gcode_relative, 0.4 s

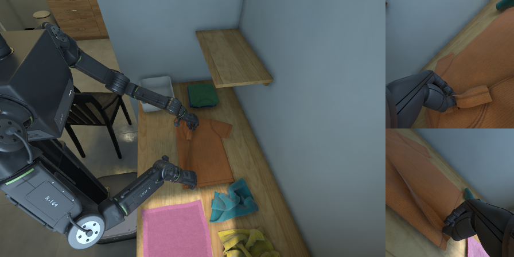R 507 -164 30, 0 0 -100, 100 0 0, 0, tips 13 33 104, 18 46 106, 3 45 105, -11 45 103, -25 46 93. L 575 140 32, 0 0 -100, -100 0 0, 0, tips 12 -34 104, 17 -45 106, 4 -45 105, -12 -46 103, -25 -47 93. Base. Camera 453 -510 864, 12 61 -78, 99 -17 2

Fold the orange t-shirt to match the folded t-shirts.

T1 G91 G1 X2.0 Y0.0 Z-4.9 A0.0 B0.0 C0.0 S38.6
T1 M100 (thumb) -0.8 -20.1 2.0
T1 M100 (index) 0.0 13.6 -0.9
T1 M100 (middle) 0.2 12.9 0.4
T1 M100 (ring) 0.9 9.6 -1.1
T1 M100 (little) 3.1 9.5 -2.2
T2 G91 G1 X2.2 Y-0.4 Z-5.6 A0.0 B0.0 C0.0 S47.2
T2 M100 (thumb) -0.7 23.4 0.9
T2 M100 (index) 0.0 -17.7 -2.1
T2 M100 (middle) 0.0 -17.2 0.3
T2 M100 (ring) 2.3 -11.5 -1.5
T2 M100 (little) 3.0 -10.4 -2.3
